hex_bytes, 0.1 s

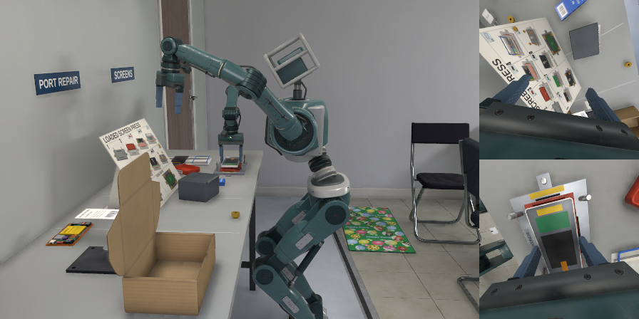R -44 457 1918, 0 100 0, -100 0 9, 74. L -253 172 1527, -12 99 3, 65 10 -75, 110. Base. Camera 504, 0 23 97, 100 1 0

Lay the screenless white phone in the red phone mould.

8038018138008008005DD800800800800800800000800800800
